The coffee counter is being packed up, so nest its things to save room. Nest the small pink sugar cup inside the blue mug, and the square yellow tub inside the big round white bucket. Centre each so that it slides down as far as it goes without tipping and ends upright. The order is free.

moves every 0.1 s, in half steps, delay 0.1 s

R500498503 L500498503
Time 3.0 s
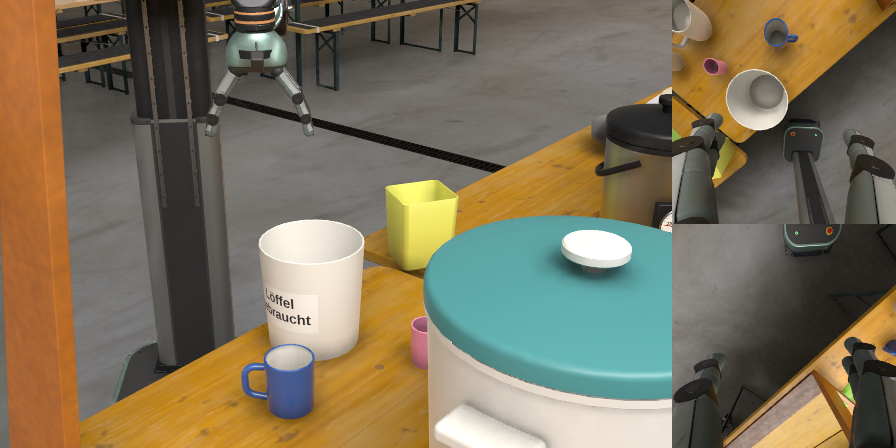C524 R351593552500600500600500505126t500425646i512574647m488574647e347561627 L469593558500600500400500494126t500575645i512426647m488426647e465561634

R500492503 L500492503
R500478503e500476497 L500478503e500476497
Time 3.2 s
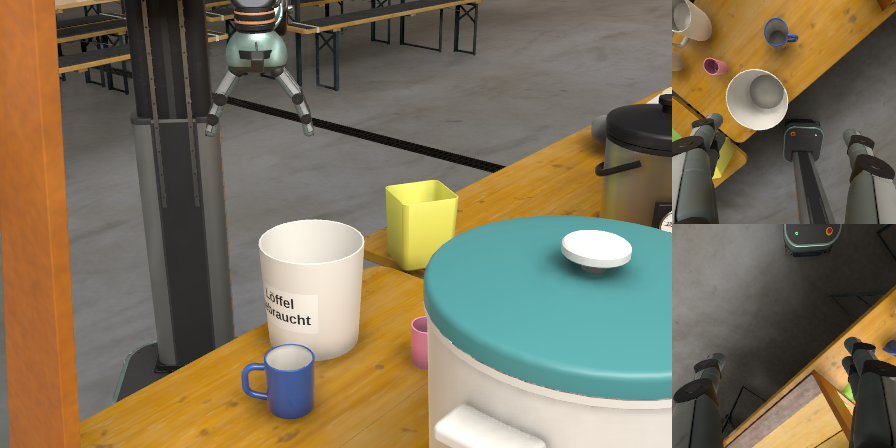C524 R351593552500600500600500505126t500425646i512574647m488574647e347561627 L469593558500600500400500494126t500575645i512426647m488426647e465561634

R501462504e500460497 L500462503e500460497
R501456504e500452497 L499456506e500452497
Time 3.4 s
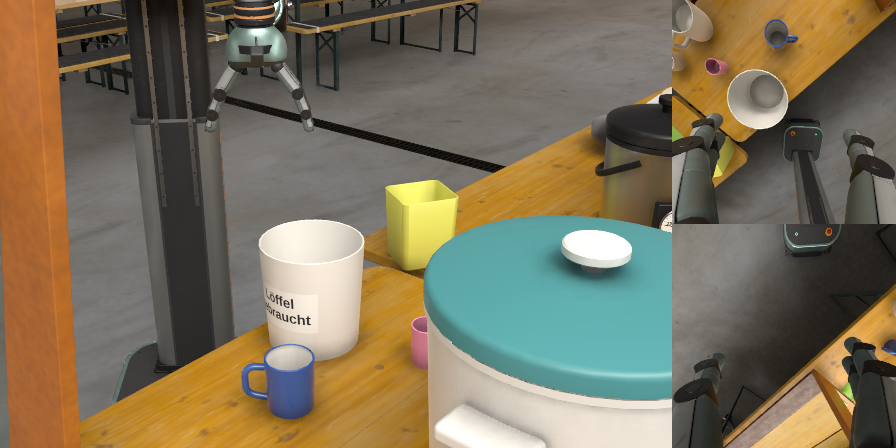C524 R351590551500600500600500505126t500425646i512574647m488574647e347560627 L469590558500600500400500494126t500575645i512426647m488426647e465560633

R499462506e500456497 L499462506e500456500
R499476506e500468497 L499476506e500468497
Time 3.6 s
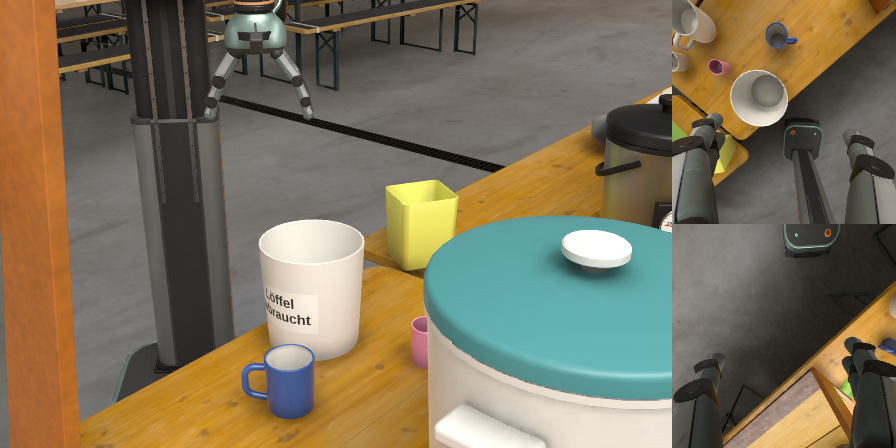C524 R351586552500600500600500505126t500425646i512574647m488574647e347555627 L469586558500600500400500494126t500575645i512426647m488426647e465555634

R500490503 L500490503
hold
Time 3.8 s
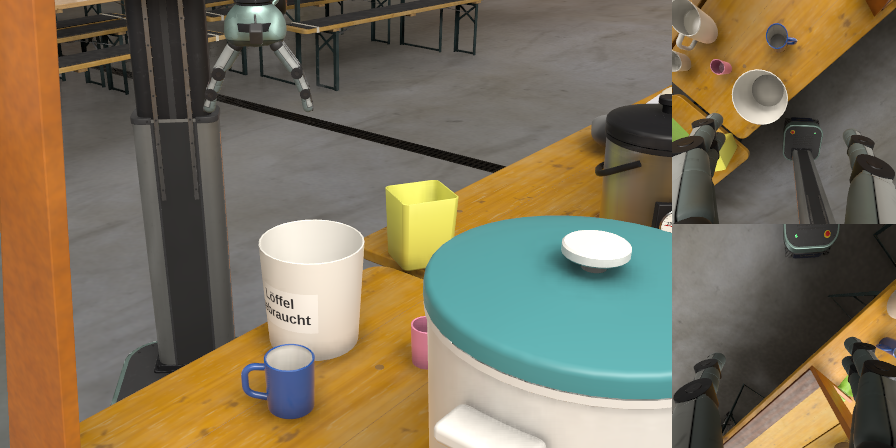C524 R351584552500600500600500505126t500425646i512574647m488574647e346552627 L469584559500600500400500494126t500575645i512426647m488426647e465552634

hold
hold
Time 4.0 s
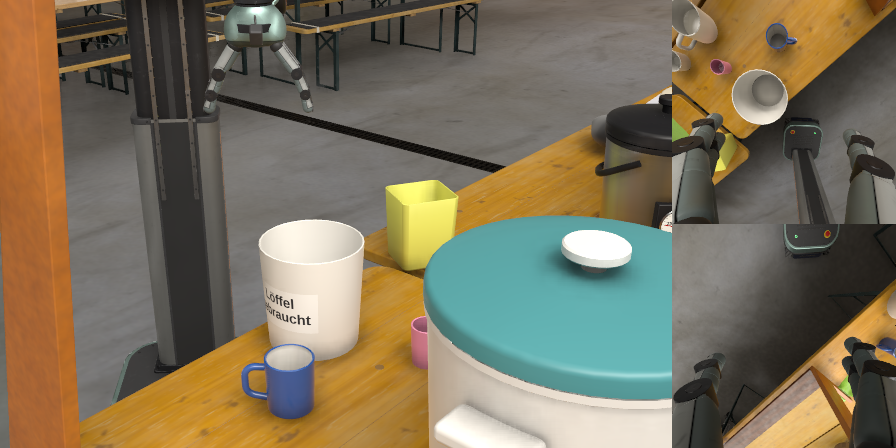C524 R351584552500600500600500505126t500425646i512574647m488574647e347552627 L469584558500600500400500494126t500575645i512426647m488426647e465552634

hold
L513514513497500500500
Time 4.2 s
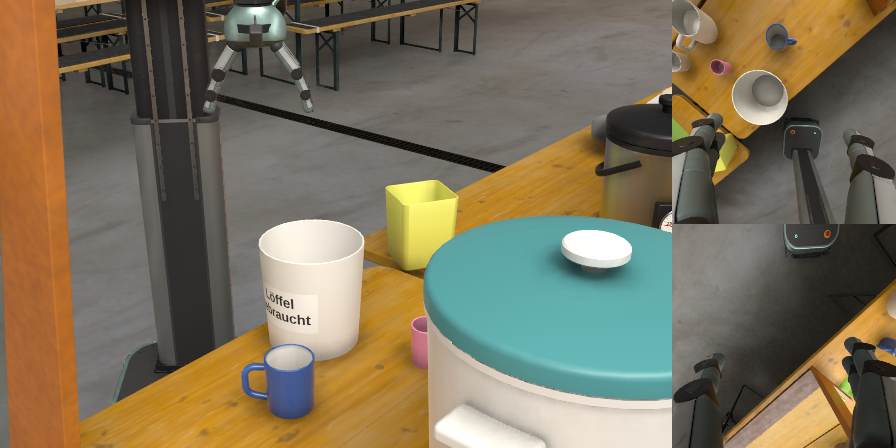C524 R351584551500600500600500505126t500425646i512574647m488574647e347552627 L469584558500600500400500494126t500575645i512426647m488426647e465552634

L527534522494498499500
L542554533490498497500
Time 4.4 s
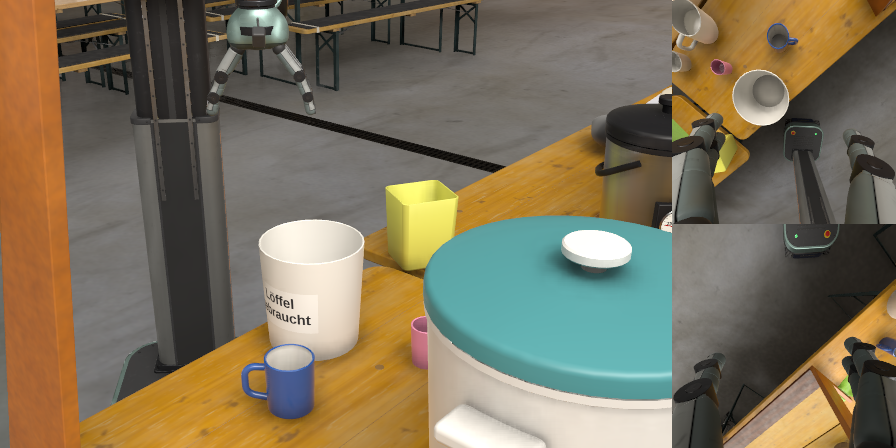C524 R351584552500600500600500505126t500425646i512574647m488574647e347552627 L471587559500600499400500494126t500575645i512426647m488426647e466553635

L554566542486496496500
L558572551485496497500
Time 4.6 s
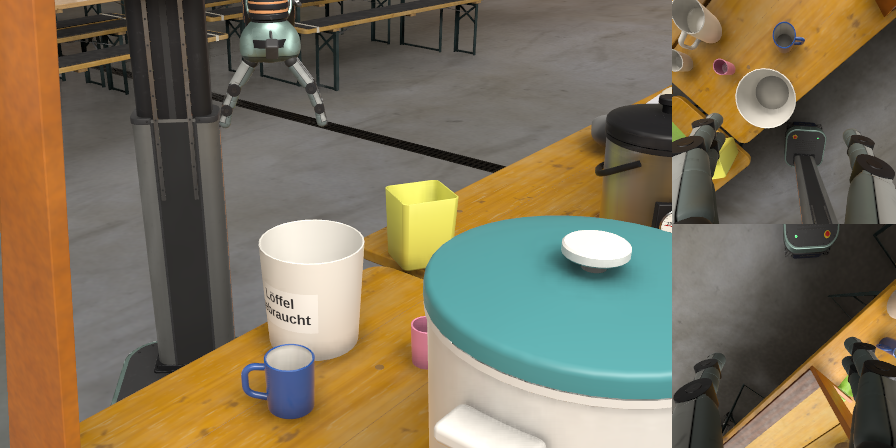C524 R351584552500600500600500505126t500425646i512574647m488574647e347552627 L476593563501600495400501493126t500575645i512426647m488426647e468560639

L557568557483496495500
L558566564483494495500
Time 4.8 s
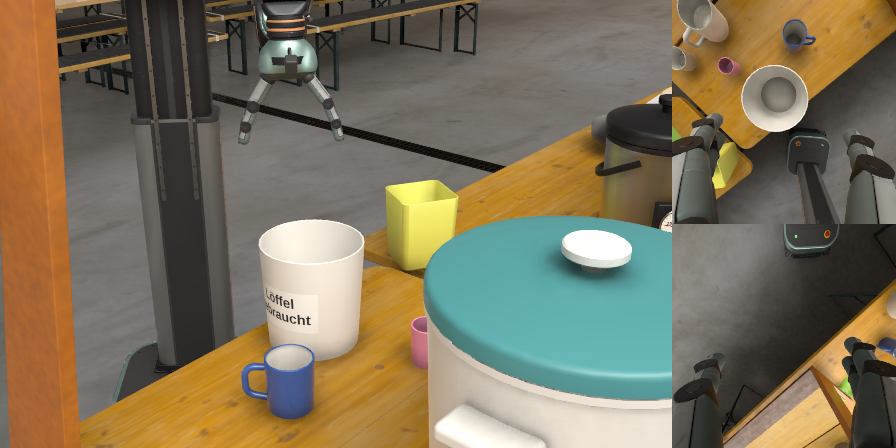C524 R351584552500600500600500505126t500425646i512574647m488574647e347552627 L483601568503599489400502492126t500575645i512426647m488426647e473569647

L556560568481494495500
L554558572481496495500
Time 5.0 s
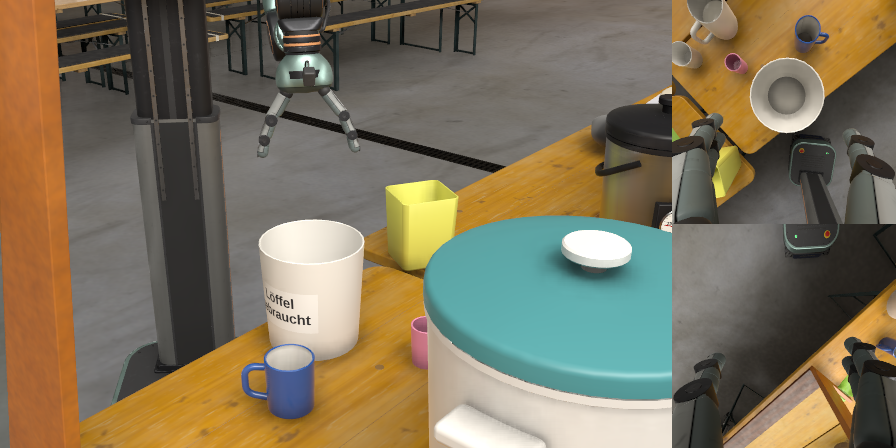C524 R351584552500600500600500505126t500425646i512574647m488574647e347552627 L489608574505598482401503489126t500575645i512426647m488426647e478577657

L551554571481496495500
L551548571481494495500
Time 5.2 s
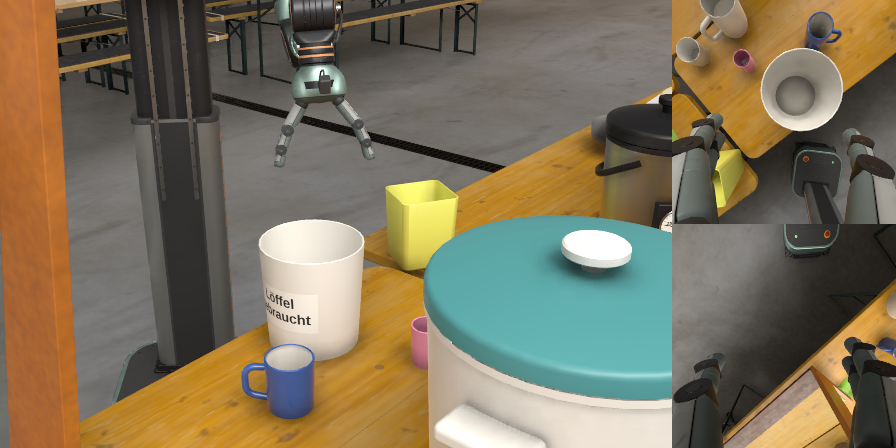C524 R351584552500600500600500505126t500425646i512574647m488574647e347552627 L495614582507597475401504487126t500575645i512426647m488426647e484583669

L551546574481494495500
L548542574482496496500
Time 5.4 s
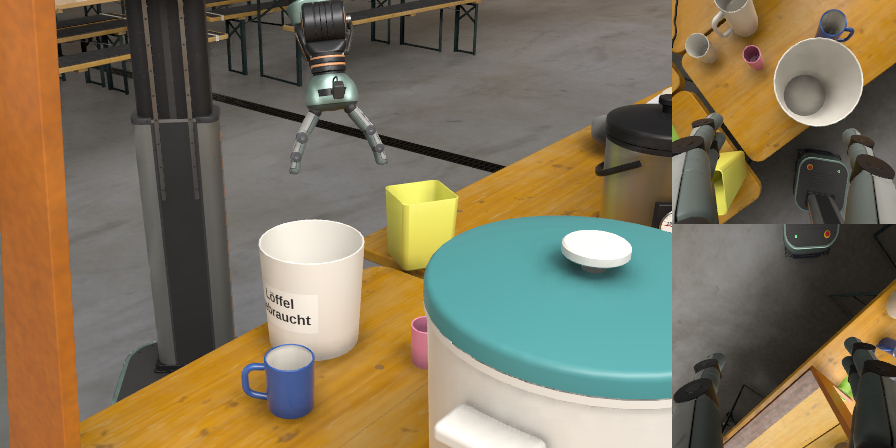C524 R351584552500600500600500505126t500425646i512574647m488574647e347552627 L501620589510594468401505485126t500575645i512426647m488426647e491585682

L547538572483496495500
L545534569483496495500
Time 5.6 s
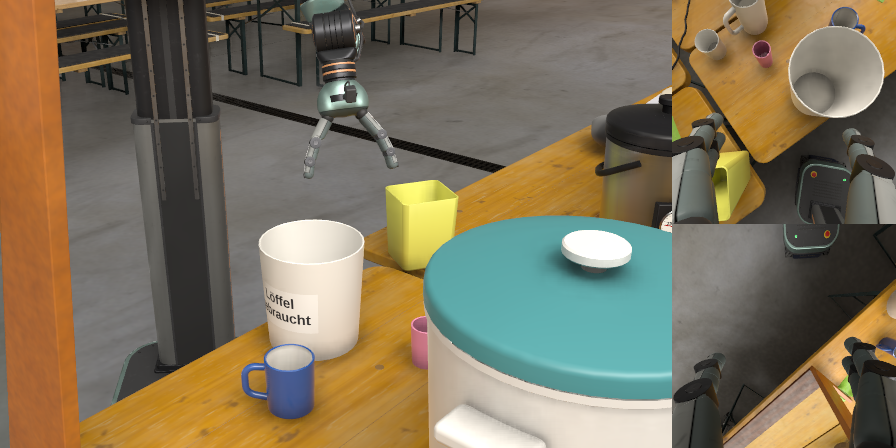C524 R351584552500600500600500505126t500425646i512574647m488574647e347552627 L506624597512592462402506483126t500575645i512426647m488426647e499584695

L542532566485496497500
L540530563488496497500
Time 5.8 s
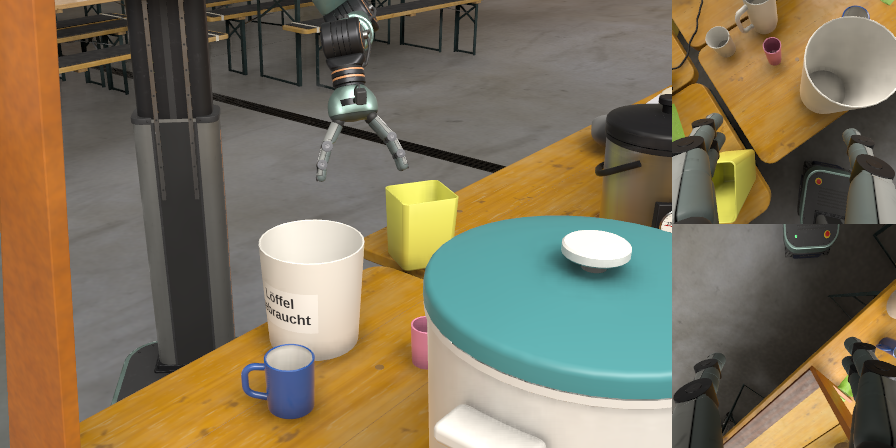C524 R351584552500600500600500505126t500425646i512574647m488574647e347551627 L511628604514589457402506481126t500575645i512426647m488426647e507580706

L540526560488496497500
L540524560488496497500
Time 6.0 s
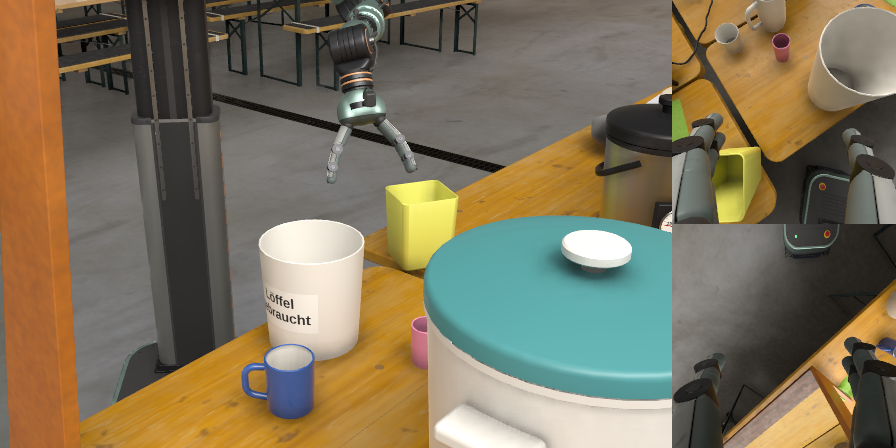C524 R351584552500600500600500505126t500425646i512574647m488574647e347551627 L515631610516587454402506479126t500575645i512426647m488426647e514574715

L541524562489498496500
L542524559490498497500
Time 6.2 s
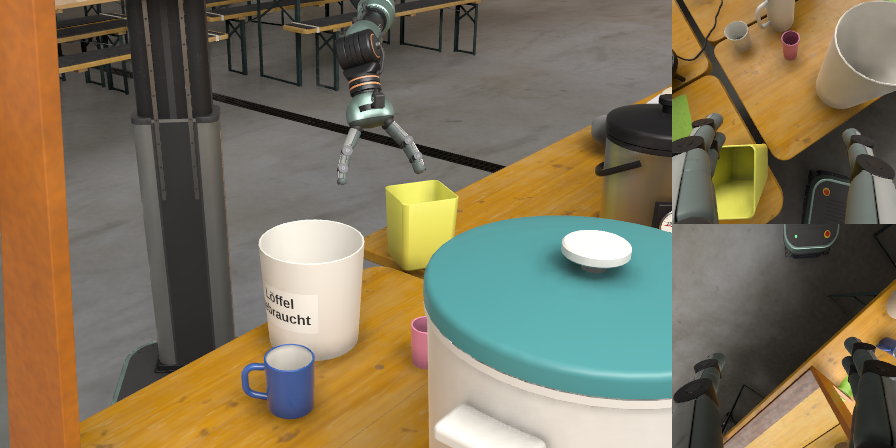C524 R351584552500600500600500505126t500425646i512574647m488574647e347551627 L520634617517585450403506477126t500575645i512426647m488426647e520567721

L544524559490498497500
L551524561
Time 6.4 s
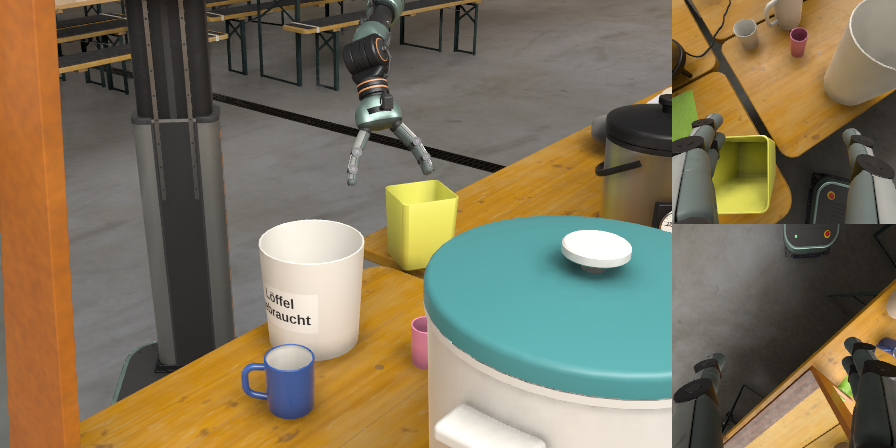C524 R351584552500600500600500505126t500425646i512574647m488574647e347551627 L525637623518583447403506477126t500575645i512426647m488426647e525559725

L556522561
L552520553
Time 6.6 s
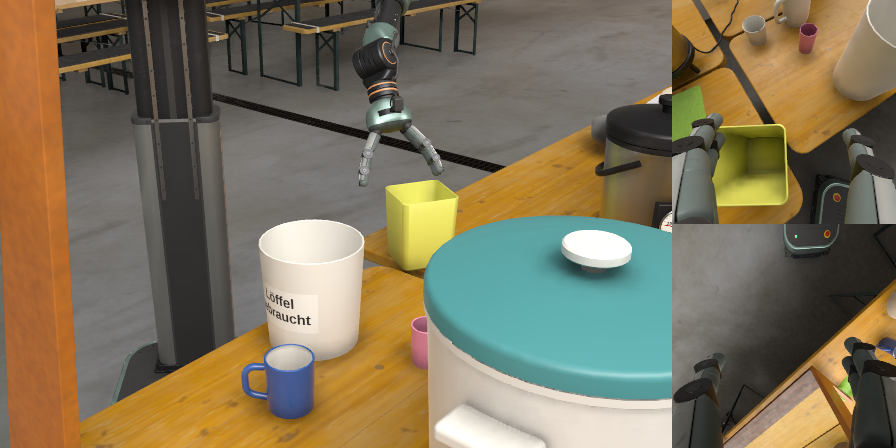C524 R351584552500600500600500505126t500425646i512574647m488574647e347551627 L531640629519582446403507476126t500575645i512426647m488426647e529551727

L539514540
L523506525
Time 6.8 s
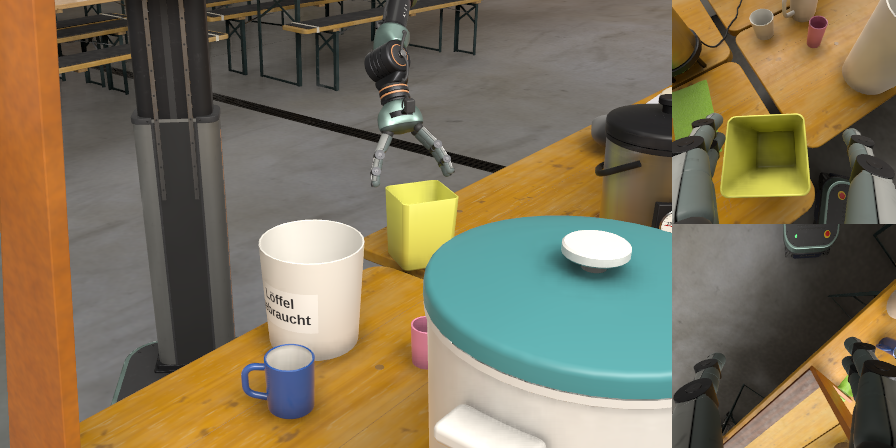C524 R351584552500600500600500505126t500425646i512574647m488574647e347551627 L537642634519582446403506476126t500575645i512426647m488426647e533544726

L506500511
hold
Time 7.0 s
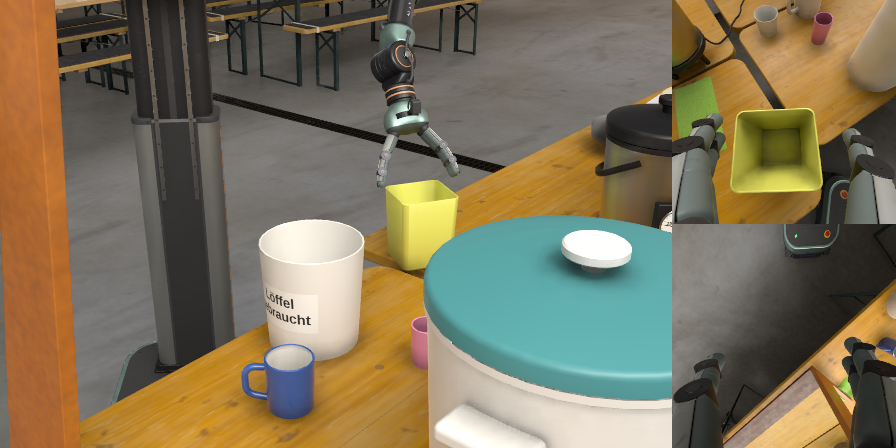C524 R351584552500600500600500505126t500425646i512574647m488574647e347551627 L538643636519582446403506476126t500575645i512426647m488426647e534541726

hold
hold
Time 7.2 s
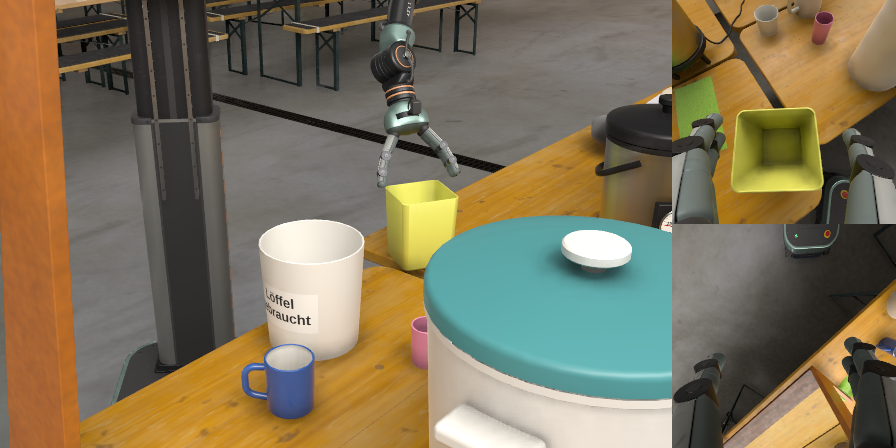C524 R351584552500600500600500505126t500425646i512574647m488574647e346551627 L538643636519582446403507476126t500575645i512426647m488426647e534541726

hold
L498494504
hold
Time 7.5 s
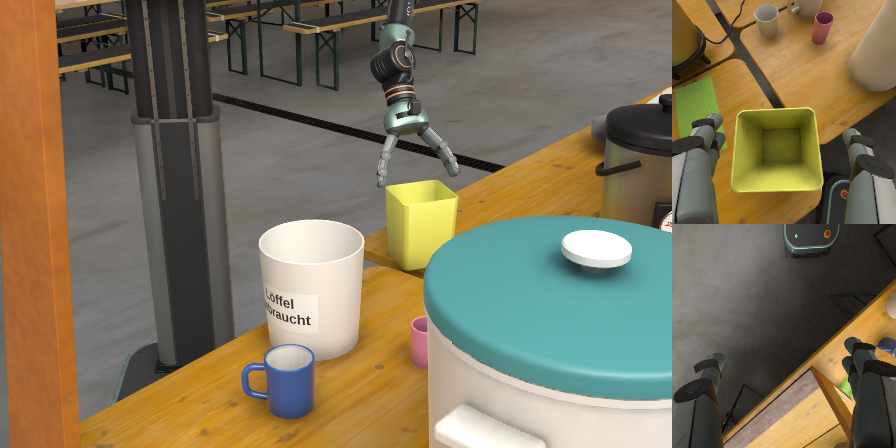C524 R351584552500600500600500505126t500425646i512574647m488574647e347551627 L538643636519582446403507476126t500575645i512426647m488426647e534541726

L498494504
hold
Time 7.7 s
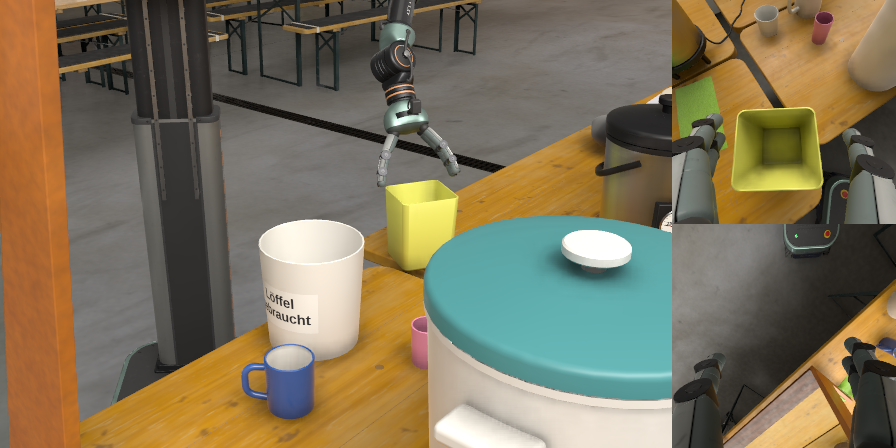C524 R351584552500600500600500505126t500425646i512574647m488574647e347551627 L538643636519582446403507476126t500575645i512426647m488426647e534540726

hold
L504506512
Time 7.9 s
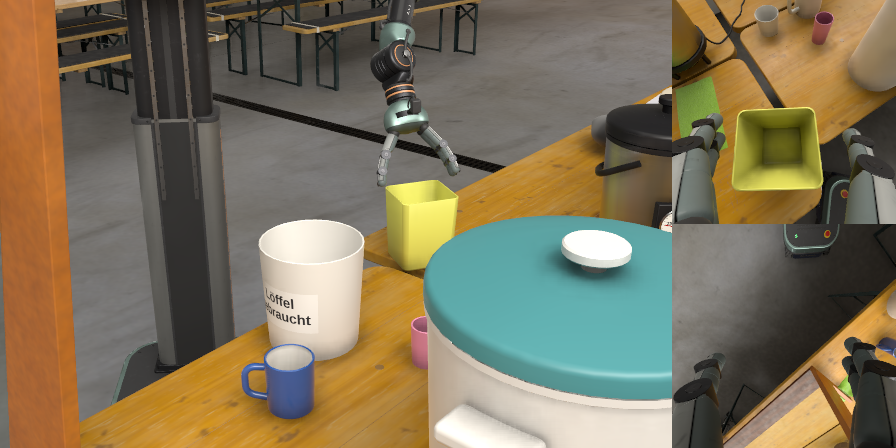C524 R351584552500600500600500505126t500425646i512574647m488574647e347551627 L538643636519582446403507476126t500575645i512426647m488426647e535540725

L509518518500498500500
L509526518
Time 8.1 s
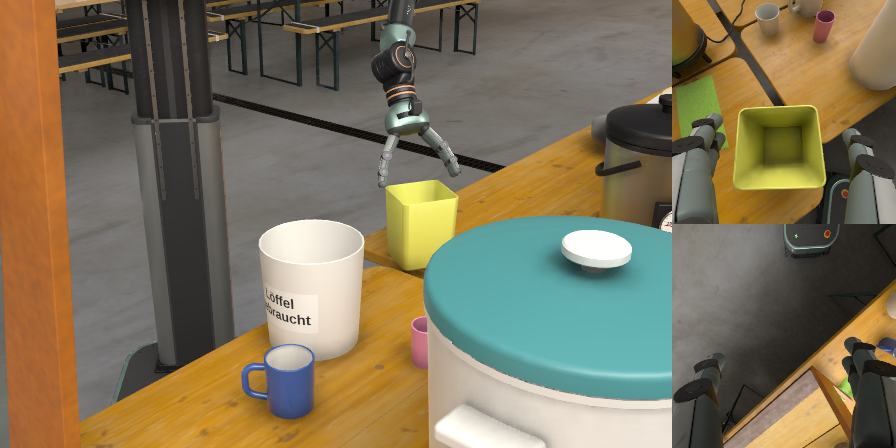C524 R351584552500600500600500505126t500425646i512574647m488574647e347551627 L539644637519582446403507476126t500575645i512426647m488426647e534540726

L507532512499498498500
L503532508
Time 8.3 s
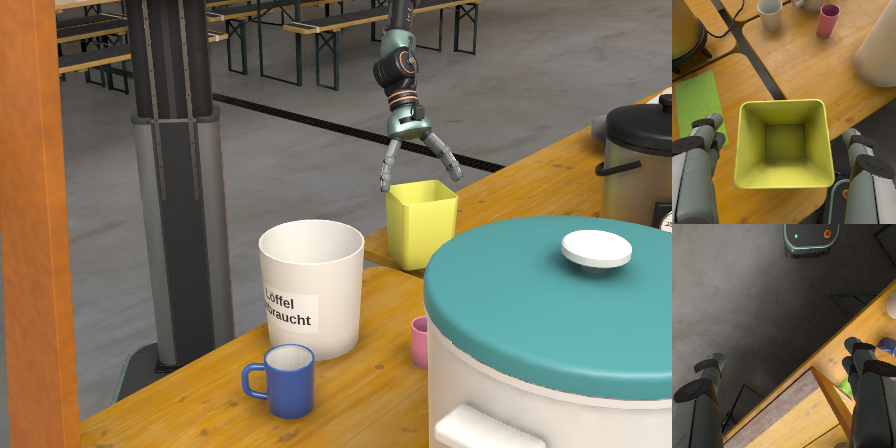C524 R351584552500600500600500505126t500425646i512574647m488574647e347551627 L541648639519582446403507475126t500575645i512426647m488426647e532544728

L498524504
L497514502
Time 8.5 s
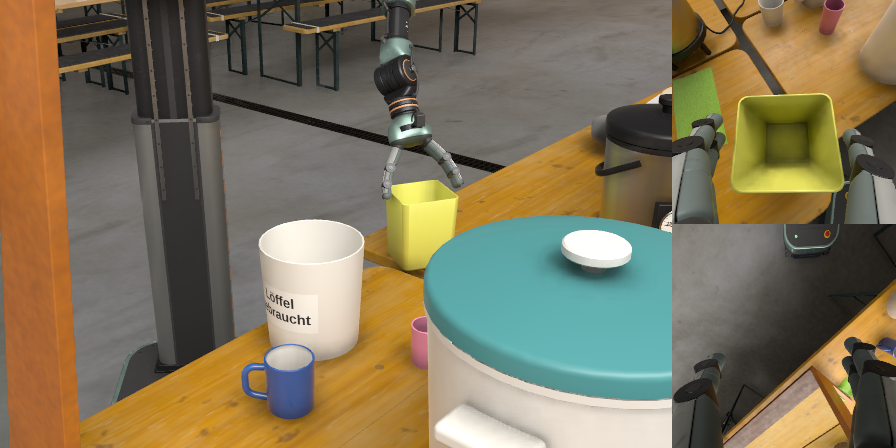C524 R351584552500600500600500505126t500425646i512574647m488574647e347551627 L541651639520582446403507475126t500575645i512426647m488426647e528550731

hold
L497498502
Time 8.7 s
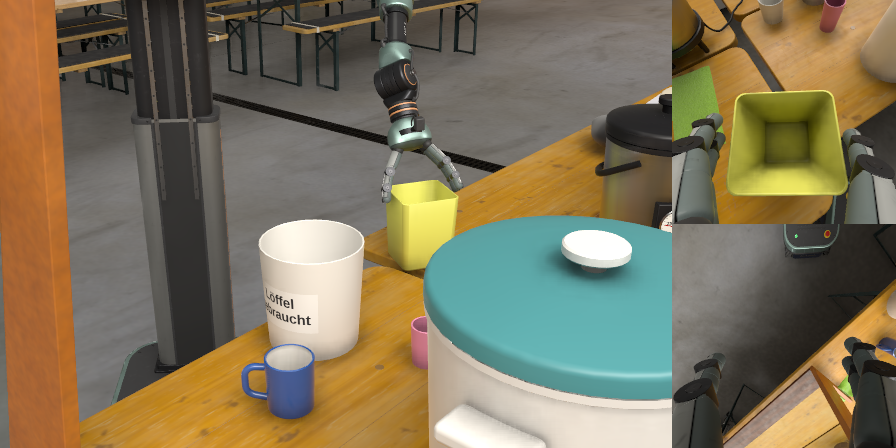C524 R351584552500600500600500505126t500425646i512574647m488574647e347551627 L541653639520582446403507475126t500575645i512426647m488426647e526553732

hold
Lt500500498i500501499m500501499
Lt500502498m500504501
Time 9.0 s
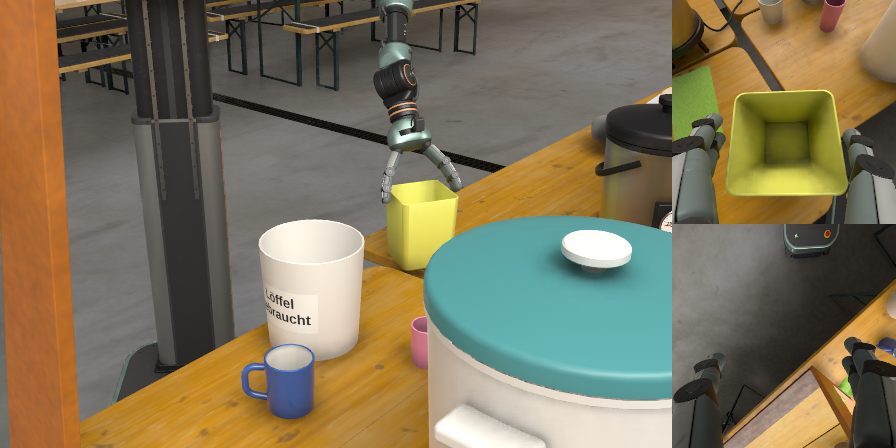C524 R351584552500600500600500505126t500425646i512574647m488574647e347551627 L541653639520582446403507475126t500575645i512426647m488426647e526553732

Lt500501498i500502499m500505500
Lt500498500i500504500m500506501
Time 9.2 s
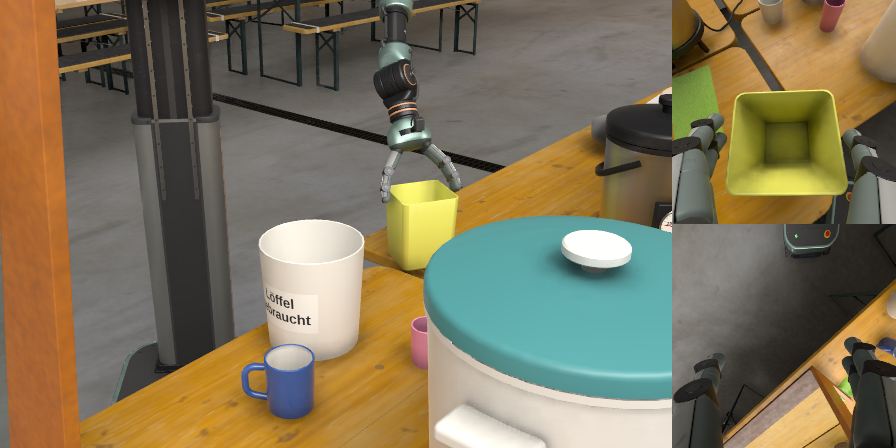C524 R351584552500600500600500505126t500425646i512574647m488574647e347551627 L541653639520582446403507475126t500576644i512427646m488428647e526553732

Li500505501m500506501
Lt500496501i500506501m500507501
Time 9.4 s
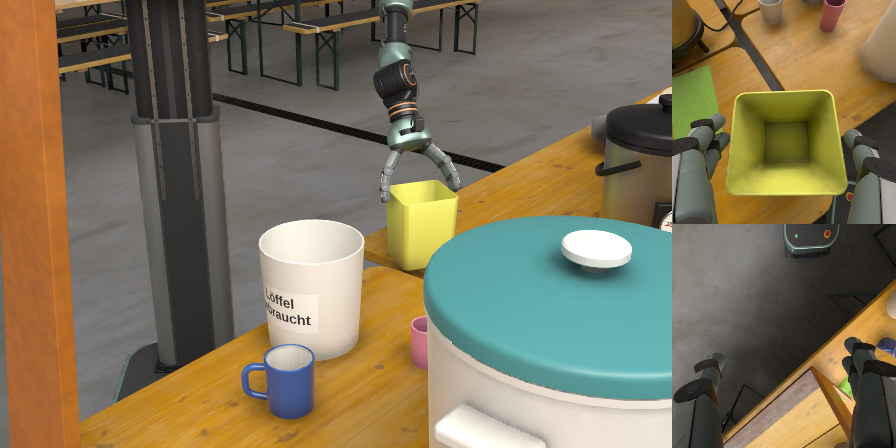C524 R351584552500600500600500505126t500425646i512574647m488574647e347551627 L541653639520582446403507475126t500575644i512430646m488432647e526553732

Lt500496501i500505501m500506501
Lt500496501i500504500m500506500
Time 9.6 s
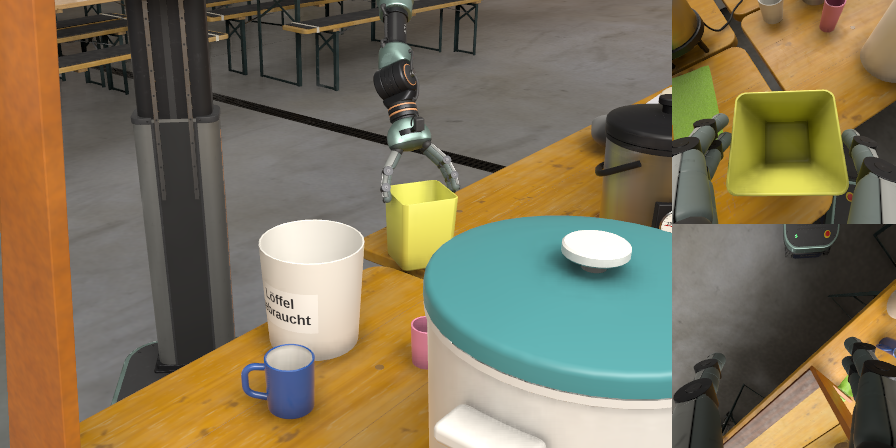C524 R351584552500600500600500505126t500425646i512574647m488574647e347551627 L541653639520582446403507475121t500573644i512433647m488436648e526553732

Lt500496501m500505500
Lt500498500m500505500
Lm500507500
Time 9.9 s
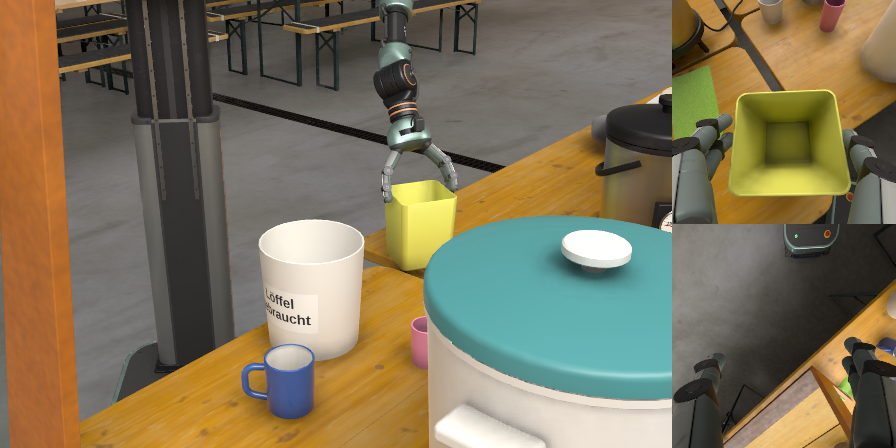C524 R351584552500600500600500505126t500425646i512574647m488574647e347551627 L541653639520582446403507475117t500571645i512436647m488438647e526553732

Lt500499499m500508500
Lt500497500
L498494501t500494501m500507501
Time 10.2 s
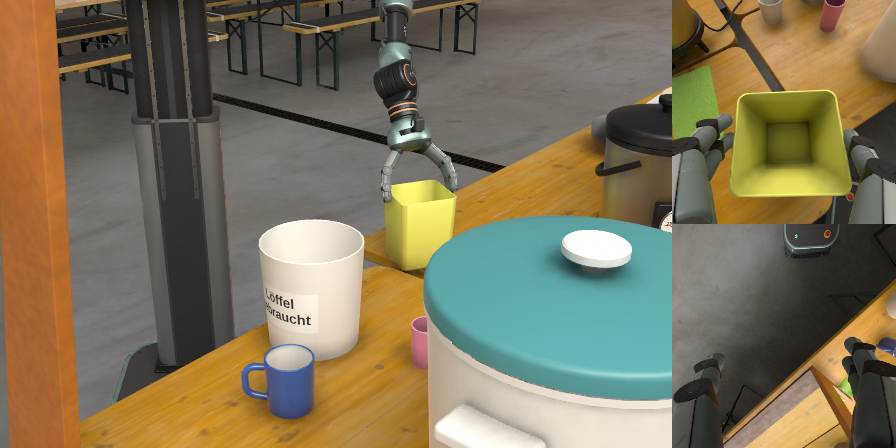C524 R351584552500600500600500505126t500425646i512574647m488574647e347551627 L541653639520582446403507475117t500572644i512436647m488440647e526553732

L496478498t500489503
L491462492
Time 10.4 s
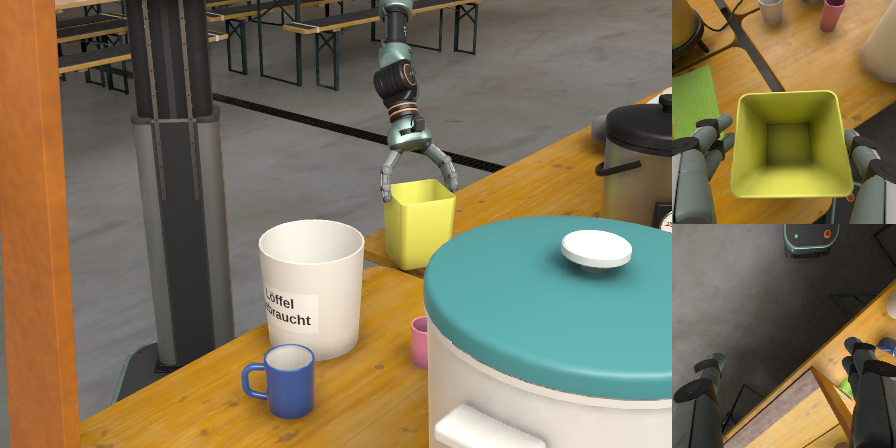C524 R351584552500600500600500505126t500425646i512574647m488574647e347551627 L541653639520582446403507475117t500572643i512436647m488440647e526553732

L482452471
L471444447
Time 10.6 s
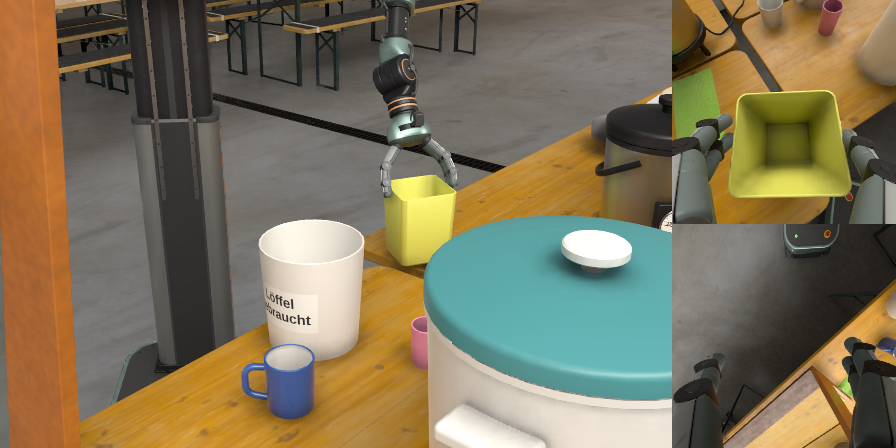C524 R351584552500600500600500505126t500425646i512574647m488574647e347551627 L540649638520582446403507475115t500569644i512436647m488438647e529549730

L464438432t500490501
L461436429t500489502
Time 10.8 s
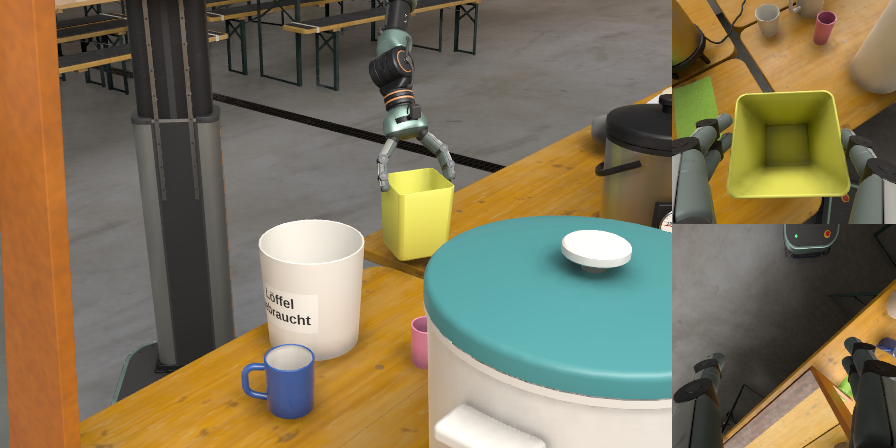C524 R351584552500600500600500505126t500425646i512574647m488574647e347551627 L537643632520582446403507475114t500569644i512436647m488438646e531547727

L461432429t500488502
L464430429t500486503
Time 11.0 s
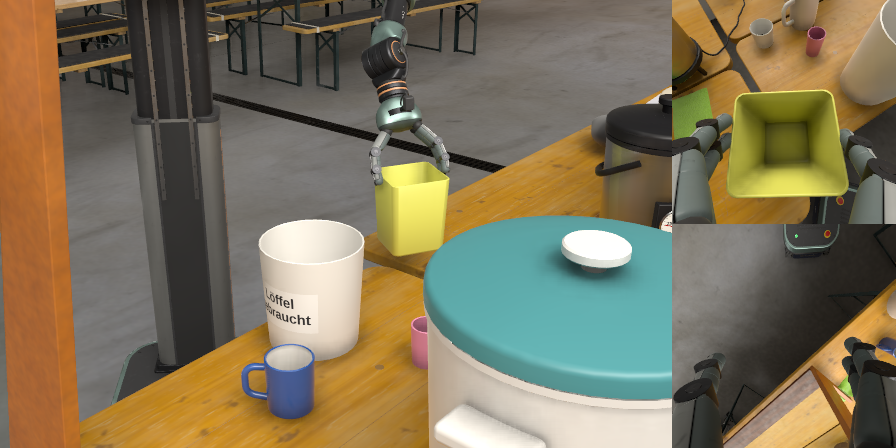C524 R351584552500600500600500505126t500425646i512574647m488574647e347551627 L533637624520582446403507475113t500567644i512436647m488437646e531549724

L467428432t500484503
L468426434t500484503
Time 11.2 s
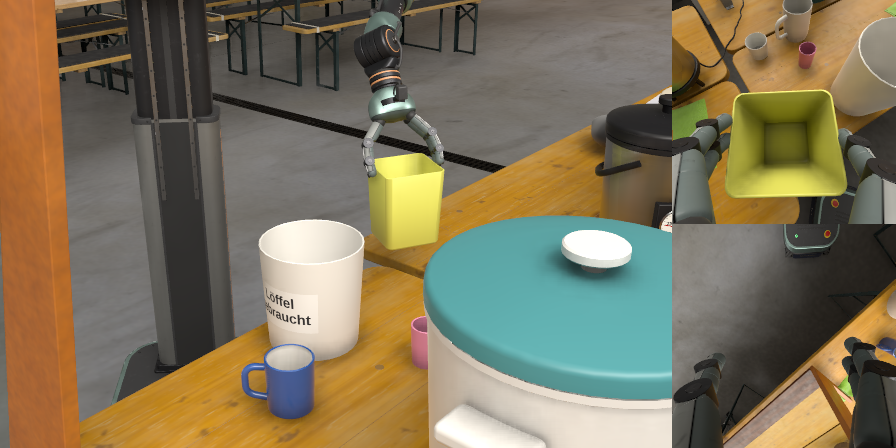C524 R351584552500600500600500505126t500425646i512574647m488574647e347551627 L530629616520582446403507475112t500565645i512436647m488435646e530552721

L469424432
L471424434
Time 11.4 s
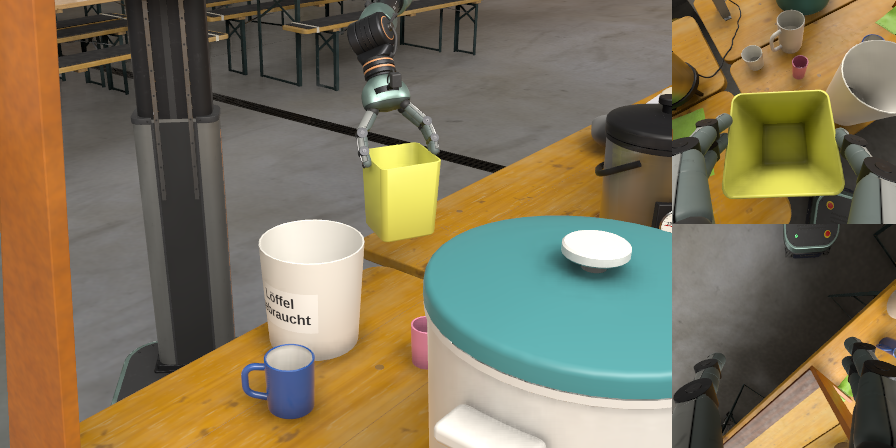C524 R351584552500600500600500505126t500425646i512574647m488574647e347551627 L526622609520582446403507475110t500562646i512436647m488433645e529556717

L468422436
L466426438
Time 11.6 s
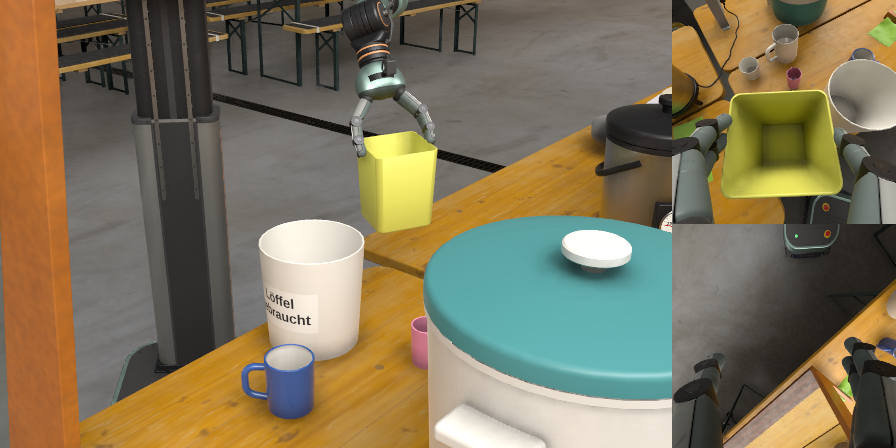C524 R351584552500600500600500505126t500425646i512574647m488574647e347551627 L523614601520582446403507475110t500561646i512436646m488432645e526562711

L459436438
L449450439
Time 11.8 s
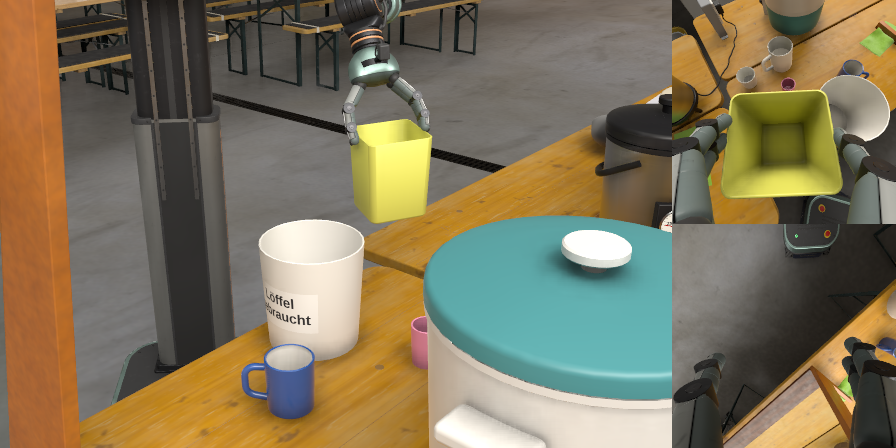C524 R351584552500600500600500505126t500425646i512574647m488574647e347551627 L520606594520582446403507475110t500561647i512436646m488432645e521568704

L441470442
L437484446
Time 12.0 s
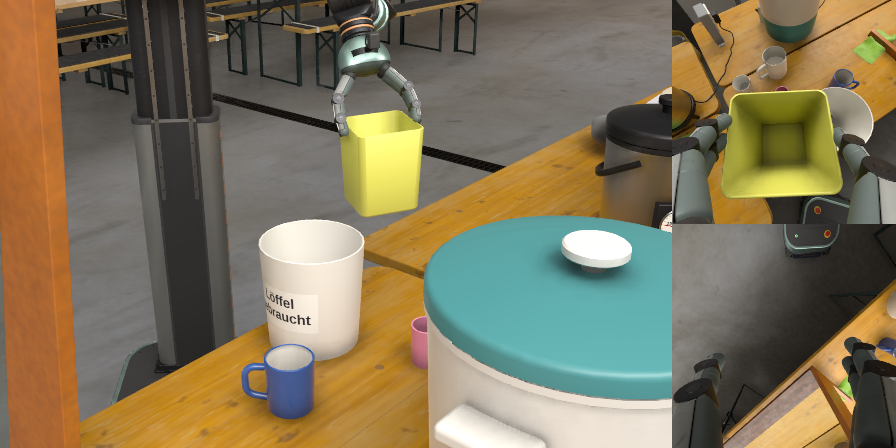C524 R351584552500600500600500505126t500425646i512574647m488574647e347552627 L515601587520582446403507475110t500561647i512436646m488432645e512575695

L431494445
L430500443
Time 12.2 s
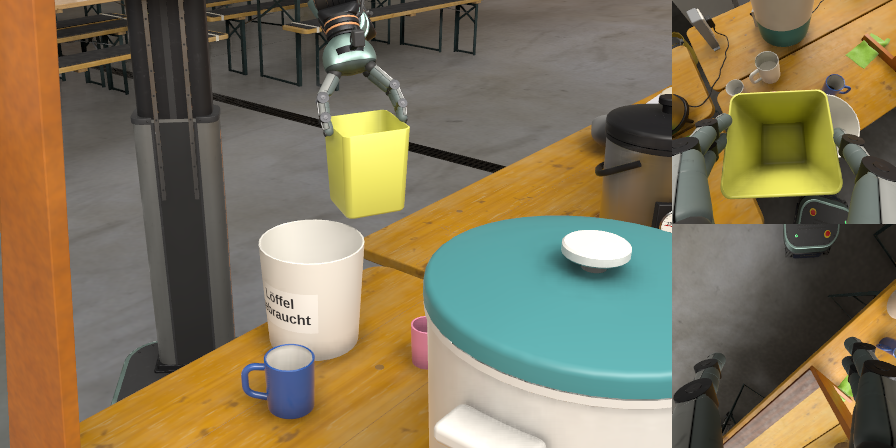C524 R351584552500600500600500505126t500425646i512574647m488574647e347552627 L508599581520582446403507475110t500561647i512436646m488432645e501581686

L430504443
L429508446
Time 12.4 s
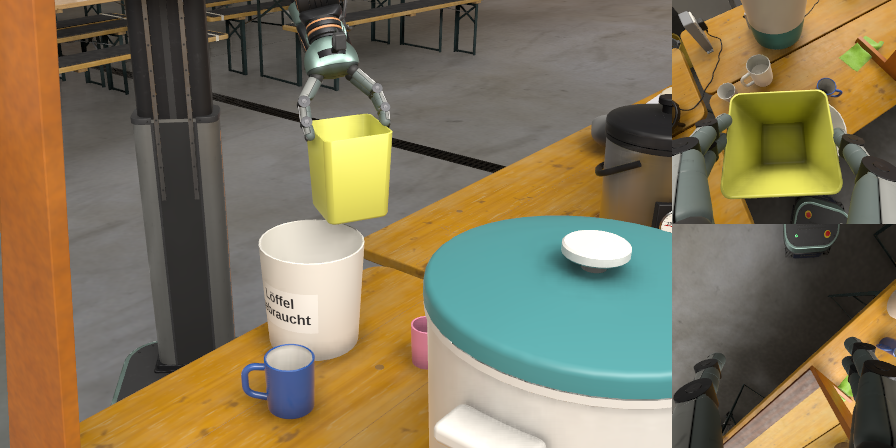C524 R351584552500600500600500505126t500425646i512574647m488574647e347552627 L501599574520582446403507475110t500561647i512436646m488432645e490585679

L444506458
L459504471
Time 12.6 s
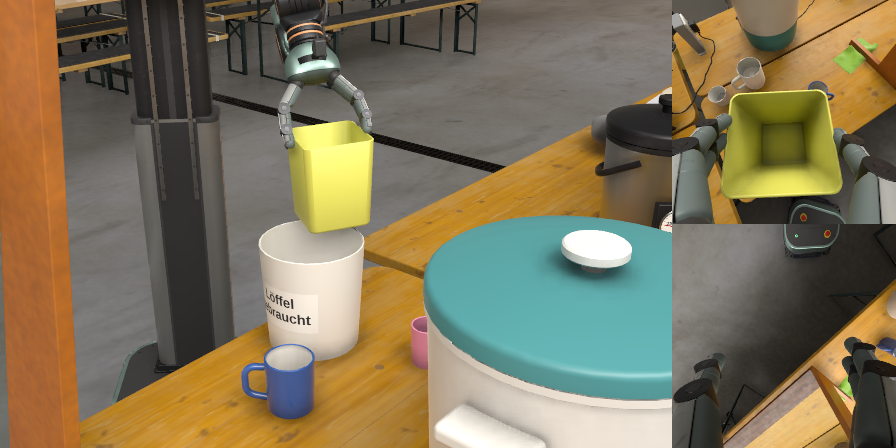C524 R351584552500600500600500505126t500425646i512574647m488574647e347552627 L493600568520582446403507475110t500561647i512436646m488432645e479586672

L479500486
L493498498498500501500
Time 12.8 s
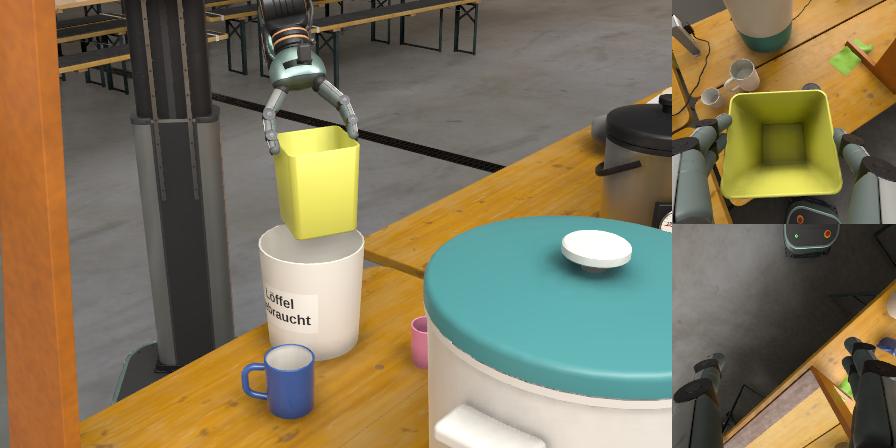C524 R351584551500600500600500505126t500425646i512574647m488574647e347552627 L488601564520582446403507475110t500561647i512436646m488432645e473585669

hold
hold
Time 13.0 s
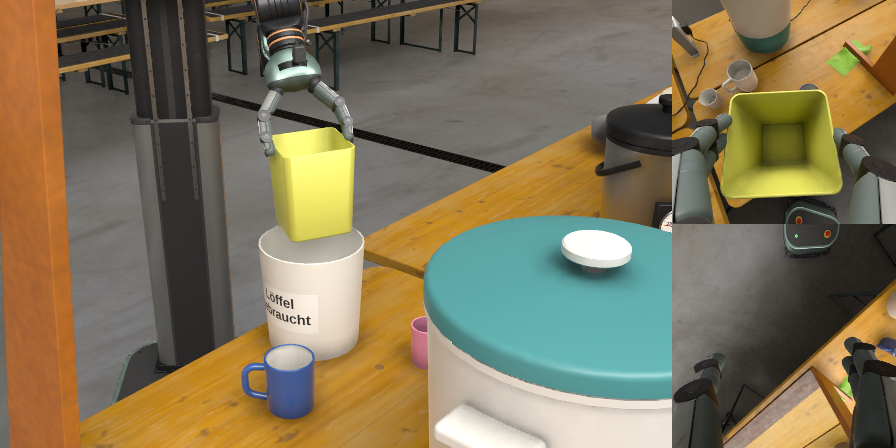C524 R351584552500600500600500505126t500425646i512574647m488574647e347552627 L487601564520582446403507475110t500561647i512436646m488432645e472585669

hold
hold
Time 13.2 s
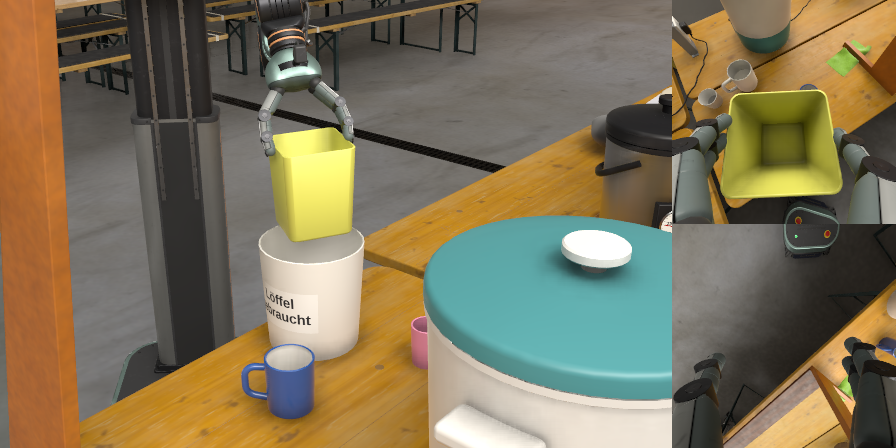C524 R351584552500600500600500505126t500425646i512574647m488574647e347552627 L487601564520582446403507475110t500561647i512436646m488432645e472585669

L501498502
hold
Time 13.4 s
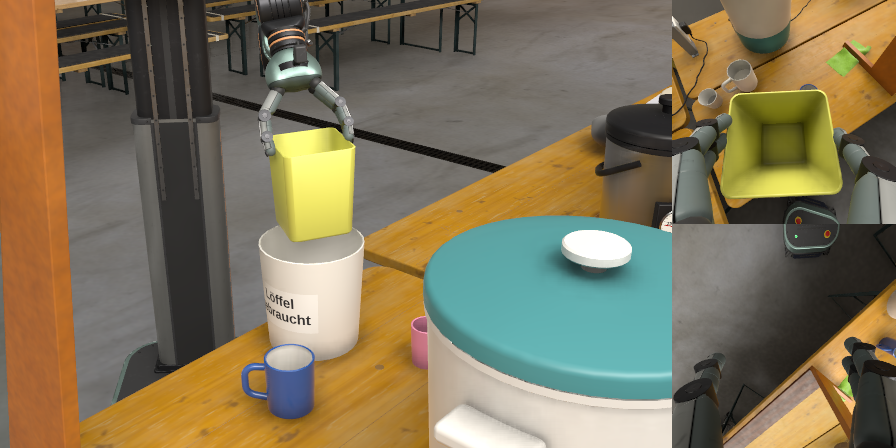C524 R351584552500600500600500505126t500425646i512574647m488574647e347552627 L487601564520582446403507475110t500561647i512436646m488432645e472585669

L501498502
hold
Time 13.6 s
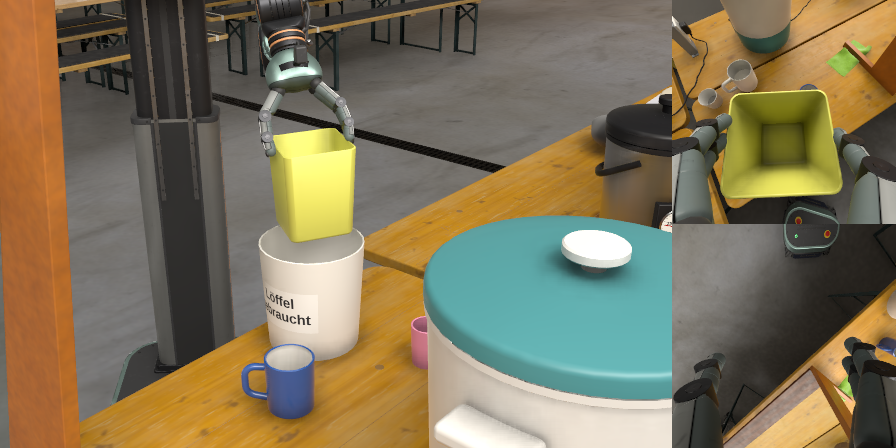C524 R351584552500600500600500505126t500425646i512574647m488574647e347552627 L487601564520582446403507475110t500561647i512436646m488432645e472585669

L500498503
hold
